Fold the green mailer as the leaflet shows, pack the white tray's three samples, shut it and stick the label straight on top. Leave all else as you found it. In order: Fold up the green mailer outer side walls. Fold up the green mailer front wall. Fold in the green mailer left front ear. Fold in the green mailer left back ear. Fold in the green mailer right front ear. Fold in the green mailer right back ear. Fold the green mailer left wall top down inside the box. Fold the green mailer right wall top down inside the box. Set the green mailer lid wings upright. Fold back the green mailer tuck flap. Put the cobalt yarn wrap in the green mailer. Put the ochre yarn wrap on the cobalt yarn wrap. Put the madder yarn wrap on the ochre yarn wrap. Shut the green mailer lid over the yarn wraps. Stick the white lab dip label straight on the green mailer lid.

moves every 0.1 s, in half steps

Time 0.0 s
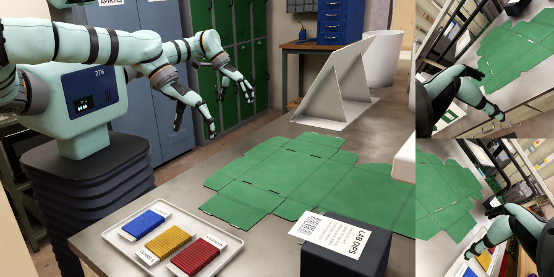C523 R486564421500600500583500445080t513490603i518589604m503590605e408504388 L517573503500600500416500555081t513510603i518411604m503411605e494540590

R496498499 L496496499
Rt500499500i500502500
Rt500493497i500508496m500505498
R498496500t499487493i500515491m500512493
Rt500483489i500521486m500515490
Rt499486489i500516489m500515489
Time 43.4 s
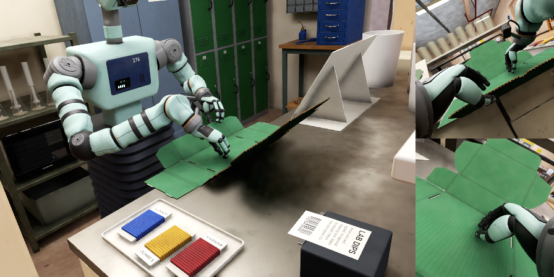C523 R502607477530593522571494430008t513529604i518549605m503551606e402588472 L498597522504580441435547560023t513478605i518443605m503443605e490612625

L506480511506510530500t500498500
Rm499507503 L506482520504510529500i500501500m500501500
L510484531502510529500t500497500i500503500m500502500
R500514502 L516490549497510530500t500495499i500503499m500501500
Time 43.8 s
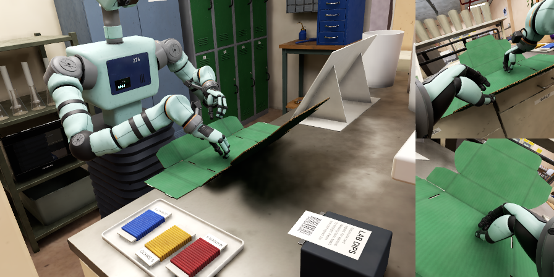C523 R503607477530593522571494430008t513529604i518549605m503550605e402589472 L500593528481580443431530566019t513476605i518445605m503445605e496608628

L523498564492510529500t500489497i500507498m500503499
Rm499507504 L525508573489510524500t500498500i500503500m500504500
L528520568487508522500t500492498i500505499m500503499
L533538538485506523500t500503501i500498501m500500501
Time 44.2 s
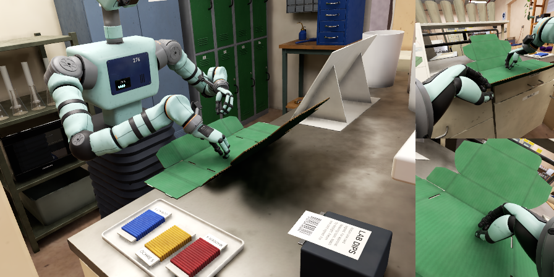C523 R503607477530593522571494430008t513529604i518549605m503551605e402589472 L505596543462569439431523568007t513469603i518451604m503448604e494600651

L536546504485506521500t500501500i500499500m500500501
Rm500505504 L540522486494502509500t501488496i499508498m500504499
L541490480504498499500t500501501i500501501m500502500
L543478471513496495500t500496499i500502499m500502499
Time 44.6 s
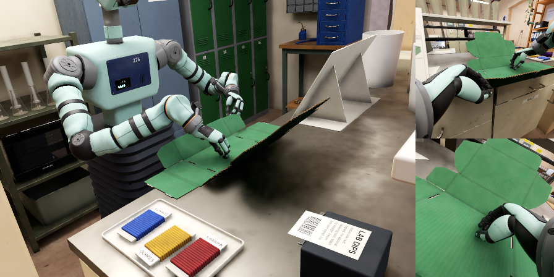C523 R503607477530593522571494430007t513529604i518549605m504550605e402588472 L514599540458566438430520569001t513466603i517453605m503451604e496598652

L542476458518496494500t501488495i500508497m500505499
L533480444523498497500t500504501i500499500m500500501
L520482435526498502500i500497502
L506486444524496503500i500496502
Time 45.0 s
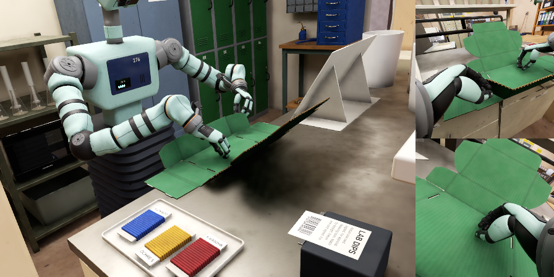C523 R503607477530593522571494430007t513529604i518549605m504549605e402588472 L520596528459576449429508570003t513468604i518453605m503452605e511592637

Rm499506504 L497492458522498503500t500504501i500496501
L493494466520500502500i500497501
L489496467520500502500
L482498461526500504500i500497501
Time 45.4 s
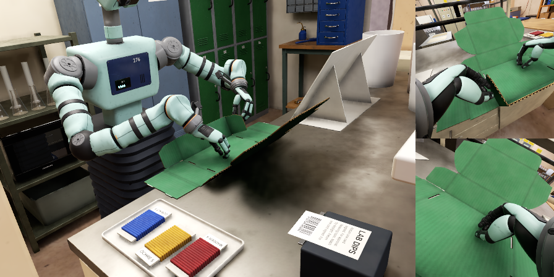C523 R503607477530593522571494430007t513529604i518549605m503550605e402588472 L518596520458582462429495570007t513470604i517450606m503451605e518586625

L475498458532502505500e528468420
L470500461530502503500
L467504466527502500500i500501500
L463510473523504499500
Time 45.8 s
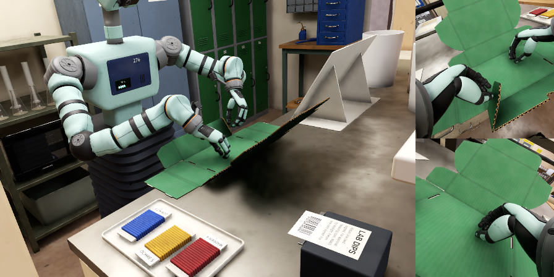C523 R503607477530593522571494430007t513529604i518549605m503549605e402589472 L511597513456588482430479568007t512470604i517449606m503451605e523579608

Rm499506504 L461514481518504500500i500502499
L461520489514502501500t501500501
L466520495
L491502502497500497500t501501501
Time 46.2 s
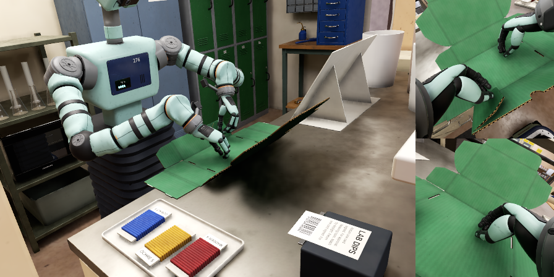C523 R503607477530593522571494430007t513529604i518549605m503549605e402589472 L504601511456589489431474567006t513470605i517451605m503451605e522578601

L516482510491500496500
L528472512487500495500
Rm499505504 L530472515485498495500t500501500
L526476522483498494500
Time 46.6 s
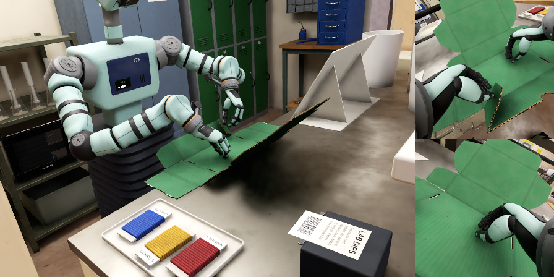C523 R503607477530593522571494430007t513529604i518549605m503549606e402589472 L510596514460589480429484569007t513470605i517451605m503451605e523578607

L522480529482498496500
L522480531482500496500t499501500
L523482534482500496500t499500500e489516551
Rm499505503 L531482537
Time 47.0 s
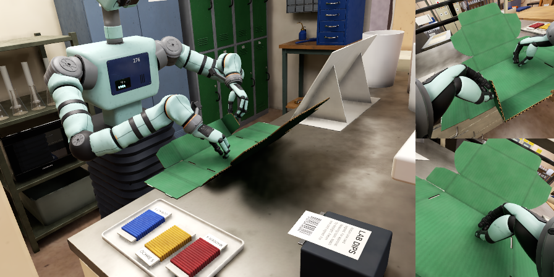C523 R503607477530593522571493430007t513529604i518549605m503549606e402589472 L516592521462587468429495570007t513471605i517451605m503451605e522581619

L542484542496500499500
L552488534500500498500
L559494519501500496500
L562504497501500496500
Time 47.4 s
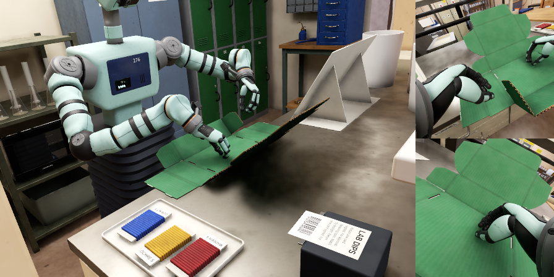C523 R503607477530593522571493430007t513529604i518549605m503550606e402589472 L528590527464587467429496570007t512471605i517451605m503451605e522578627

L559510484
Rm500505502 L534506485
L510502494
R497514503
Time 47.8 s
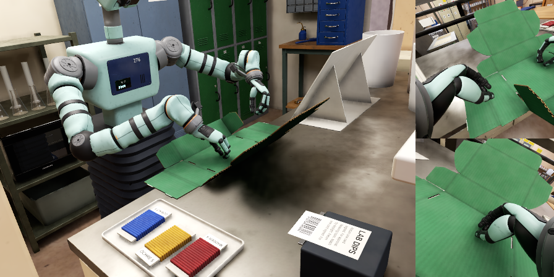C523 R503607477530593522571494430007t513529604i518549605m504549604e402589472 L535592525464588468429496570007t512471605i517451605m503451605e523578624

hold
Rm499505504
hold
Rm499504504 L498498498
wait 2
L522506482500500498500
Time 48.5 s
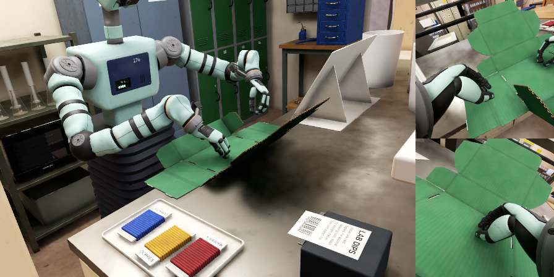C523 R503607477530593522571494430007t513529604i518549605m503550605e402589472 L534592524464588468429497570007t512471605i517451605m503451605e523578624

L546514467e499512457
L554518461500500498500
L554518461501500496500
Rm499504503 L554518461
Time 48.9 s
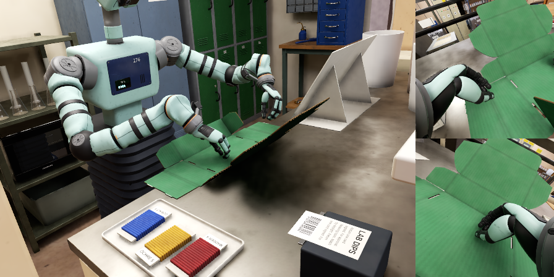C523 R503607477530593522571494430007t513529604i518549605m503549605e402589472 L545595516465588468429497570007t512471605i517451605m503451605e523579614

L554516461499498496500
L552518458
L551518456501498496500
L551516456501498494500
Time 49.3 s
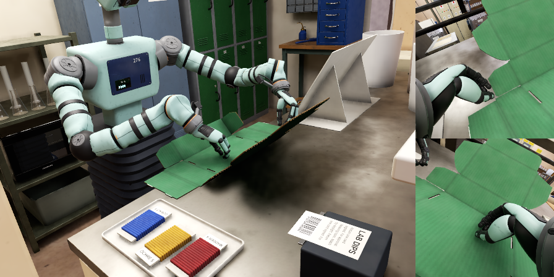C523 R503607477530593522571493430007t513529604i518549605m503549605e402589472 L557600507466589468429498570007t512471605i517451605m503451605e523577602

L547514453
L536512447496500499500
Rm500504503 L521510443491500502500
L495508448488498508500
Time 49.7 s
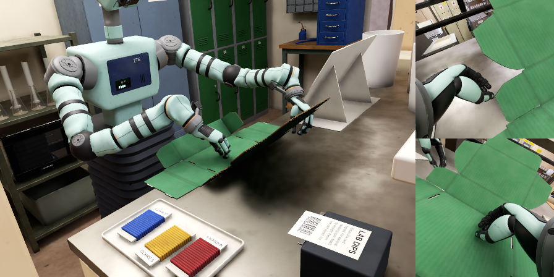C523 R503607477530593522571494430007t513529604i518549605m503549605e402589472 L565603495466588466429500571007t512471605i517451605m503451605e521572586

L474500459485498511500
L469486499490498508500
Rm499504504 L473474537
L474476545500500498500
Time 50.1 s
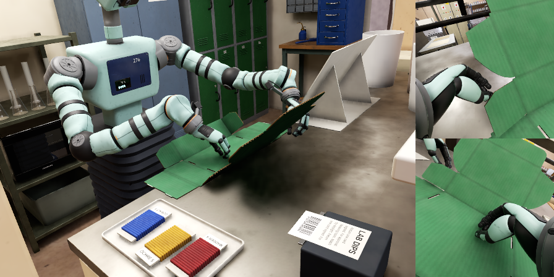C523 R503607477530593522571494430007t513529604i518549605m504549605e402589472 L559600494461583460428500570006t512470605i517451605m503451605e520576590

L470482534503500497500
L469486528505500497500
L466486523507502495500t501502500
L451484516507502487500
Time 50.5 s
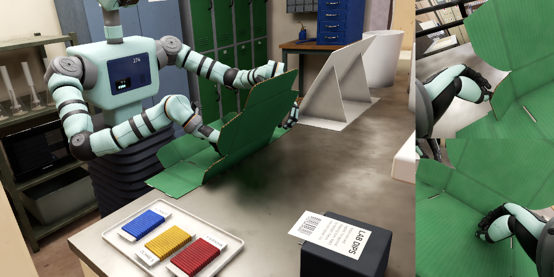C523 R503607477530593522571493430007t513529604i518549605m503549606e402589472 L553597501465586463428501570006t512469605i517451605m503451605e522579599

L435482506506500481500
L436484492507500479500
Rm499505503 L446488478505500479500
L457492470500500480500
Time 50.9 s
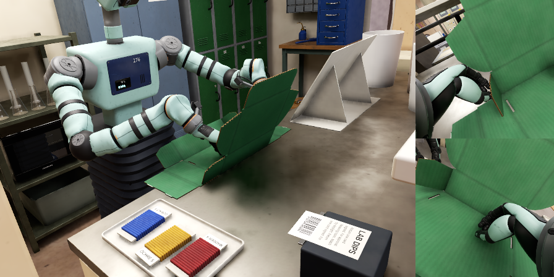C523 R503607477530593522571493430007t513529604i518549605m503549606e402589472 L540595500479592466429510569007t513471604i517451605m503451605e521580601

L464496468496500481500t500501500
L469500464496498483500
L472506461495498485500t500499500
L476514458497500487500
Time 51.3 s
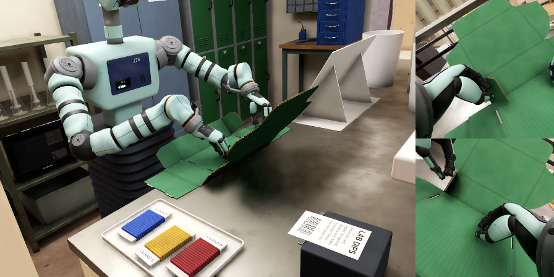C523 R503607477530593522571493430007t513529604i518549605m503549605e402589472 L534595493492593463430521568008t513471604i517451605m503451605e518583595

L481522457496500489500i501500501
Rm500504502 L491526459498498491500
L497524467499498494500i501499501
L501502494500500498500i500499500
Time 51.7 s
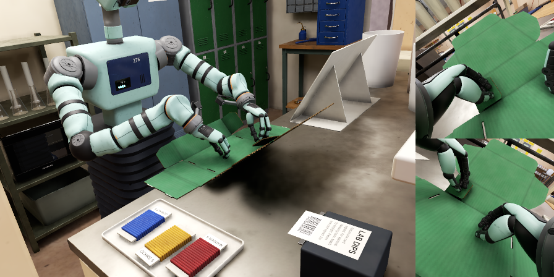C523 R503607477530593522571494430007t513529604i518549605m504550605e402589472 L531600484499592462431527567006t513470604i518451606m503451605e514585589

L503480523499500504500
L506470536499502506500
L508470537501502506500
L515476532500502508500
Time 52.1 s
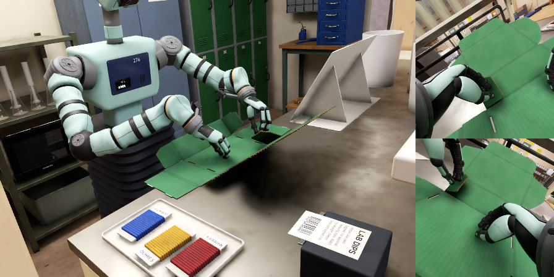C523 R503607477530593522571494430007t513529604i518549605m504550605e401589472 L533595490495592462431525568007t513470605i518451606m503451605e517584594

Rm499503504 L523482528498502510500
L527486528496502509500
L528484531496502509500
L527480535
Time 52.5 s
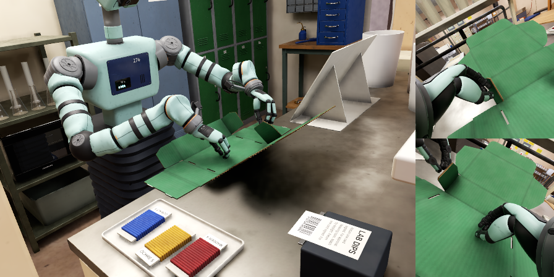C523 R503607477530593522571494430007t513529604i518549605m504549605e402589472 L538592497488591459430521568007t513470605i518451606m503451605e520582600

L522478538
L513486525
hold
hold
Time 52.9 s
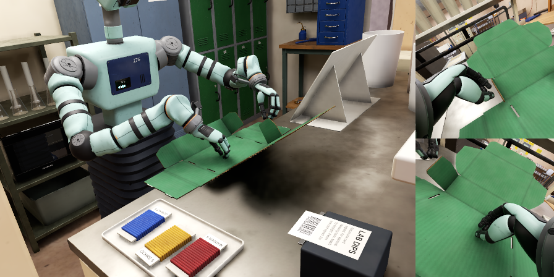C523 R503607477530593522571493430007t513529604i518549605m503549605e402589472 L541589502488590459430521568007t513470605i518451606m503451605e522581605

Rm499504503
hold
R497506503 L498492502503506495500
R497494503 L497480505505518487500
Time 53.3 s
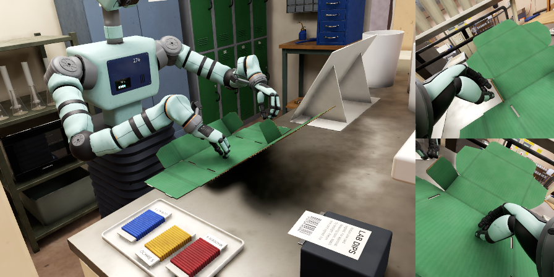C523 R503607477530593522571494430007t513529604i518549605m503550606e402589472 L541589502489591460432522570007t513470605i518451606m503451605e522580605

R486474491505500497500 L494474509506526481500
R463448471510500492500 L494472511509530479500
R440438458513498488500m501498498 L490470510509530479500
R427444451513498488500m501496497 L490470510509530477500
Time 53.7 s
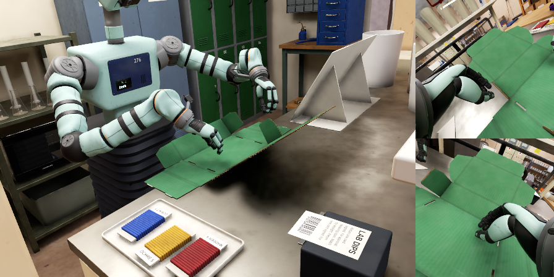C523 R496598472534590528571494430009t513529604i518549605m503553608e394587468 L541584504495594468452526584007t513470605i518451606m503451605e525575607

R419456451513498488500 L490474510509530477500
R414472452513498488500 L488476508509528479500
R412486454513498488500 L489480506509528479500
R409492455513498488500 L487482505507530479500
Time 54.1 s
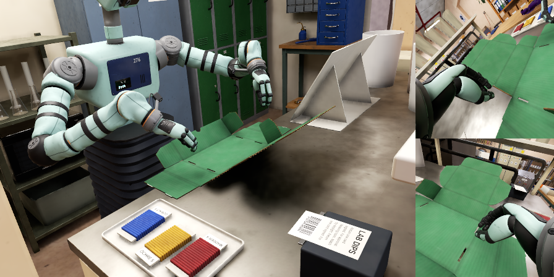C523 R478592462542583536571494430007t513529604i518549605m503549605e373585463 L539579506505596474477527594007t513470605i518451606m503451605e527569607

R406496463513500487500 L483486504507530479500
R401498474513498487500 L477490501509528479500
R401502493509498486500e396506534 L471498494509528479500
R402504515508498483500e397516549 L461510483509530479500
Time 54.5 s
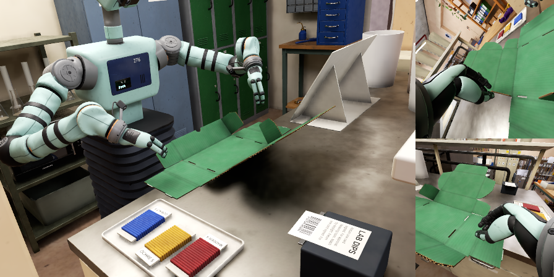C523 R457592457550575543571492430007t513529604i518549605m503549605e349585468 L535577505516596477503523597007t513470605i518451606m503451605e528567606

R409506539506498483500e403520560 L452526467508524483500
R420510556501498484500e412524573 L446544449505516489500
R442514569500496484500e433532580 L444556438502508492500
R470520579500496482500 L444562437500504498500
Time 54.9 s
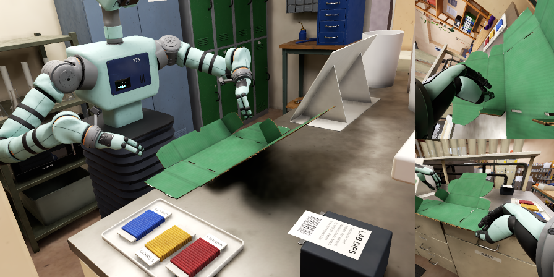C523 R440594468559567545571484431007t513529604i518549605m503549605e330591484 L523587495522595479518518597007t513470605i518451606m503451605e524572596

R492516566501498484500 L456572447
R499504531 L471584465
L483576482
L493548494
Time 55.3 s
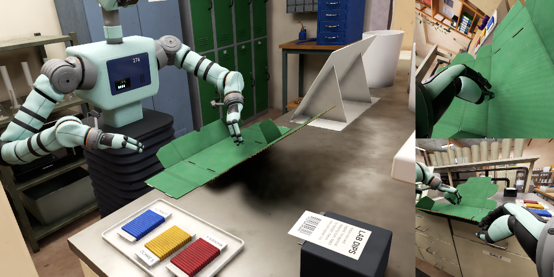C523 R439596476563563545570479431007t513529604i518549605m503549605e328596492 L516604486522595479519517597007t513470605i518450606m503451605e517580589

R499498504 L498526502
L499520504
L499514504
L502512502
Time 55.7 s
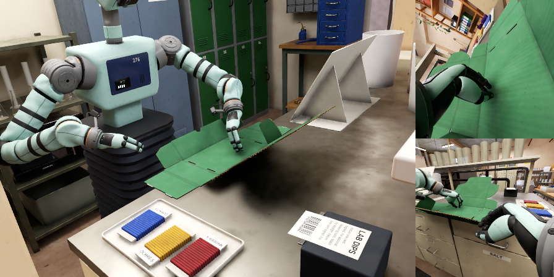C523 R439596477563563545570479432007t513529604i518549605m503549605e328596493 L515608486522595478519518597005t511468604i518450606m503451605e516583589

Lt502503501
hold
Lt503504501
hold
R502498500 Lt503504502
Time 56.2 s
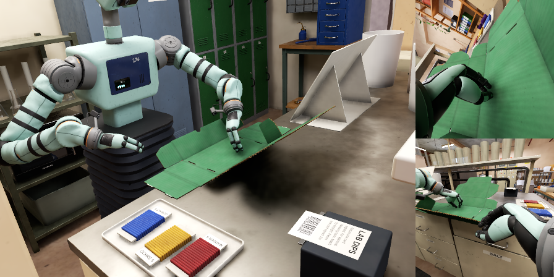C523 R439596476563563546570479432007t513529604i518549605m503549605e328596492 L515608486522595478519518597005t511469603i518450606m503451605e516583589

R504498499 Lt503505502
Lt504505502
hold
R502498500 Lt504506502
hold
R503500503 Lt505506502
